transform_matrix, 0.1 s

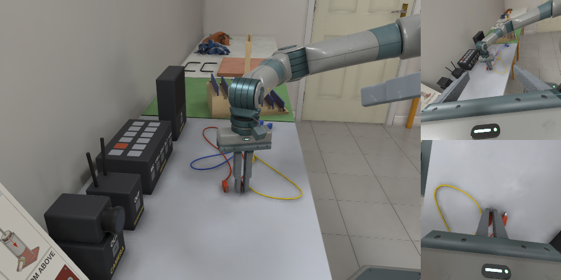R 616 68 17, 0 0 -100, 96 28 0, 11. L 389 375 382, 43 -78 -46, -90 -43 -13, 128. Base. Camera 599 839 533, 11 -89 -44, -99 -13 0
right matrix: -0.281 0.960 0.002 0.616 0.960 0.281 -0.001 0.068 -0.001 0.002 -1.000 0.017; gripper: 0.011
left matrix: 0.098 -0.896 0.434 0.389 -0.464 -0.427 -0.776 0.375 0.881 -0.125 -0.457 0.382; gripper: 0.128
base: 0.000 0.000 0.000

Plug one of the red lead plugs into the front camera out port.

right matrix: -0.280 0.960 0.002 0.616 0.960 0.280 -0.001 0.067 -0.001 0.001 -1.000 0.021; gripper: 0.000
left matrix: 0.098 -0.896 0.434 0.389 -0.465 -0.427 -0.776 0.375 0.880 -0.125 -0.458 0.382
